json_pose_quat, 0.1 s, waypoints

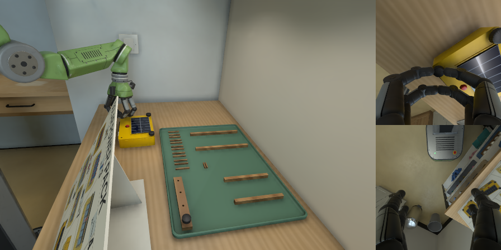R 377 -91 1058, 0 0 -100, 0 100 0, 126, tips 18 -74 147, 18 74 147, -18 74 147, -18 -74 147. L 55 537 847, 6 -15 -99, 94 34 0, 15, tips 18 16 130, 18 -15 131, -18 -7 127, -18 6 127. Base. Camera 743 175 1237, -58 65 -49, 73 68 5
{"right": {"position": [0.377, -0.091, 1.058], "rotation": [0.001, 0.000, -1.000, 0.000], "gripper": 0.126, "thumb": [0.018, -0.074, 0.147], "index": [0.018, 0.074, 0.147], "middle": [-0.018, 0.074, 0.147], "ring": [-0.018, -0.074, 0.147]}, "left": {"position": [0.055, 0.537, 0.847], "rotation": [0.065, 0.574, 0.815, -0.044], "gripper": 0.015, "thumb": [0.018, 0.016, 0.130], "index": [0.018, -0.015, 0.131], "middle": [-0.018, -0.007, 0.127], "ring": [-0.018, 0.006, 0.127]}, "base": [0.000, 0.000, 0.000]}

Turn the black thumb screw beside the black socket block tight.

{"right": {"rotation": [0.000, 0.000, -1.000, 0.000]}, "left": {"position": [0.043, 0.537, 0.846], "rotation": [0.046, 0.820, 0.567, -0.065], "gripper": 0.001, "thumb": [0.019, 0.008, 0.127], "index": [0.020, -0.004, 0.125], "middle": [-0.018, -0.005, 0.125], "ring": [-0.018, 0.005, 0.125]}}
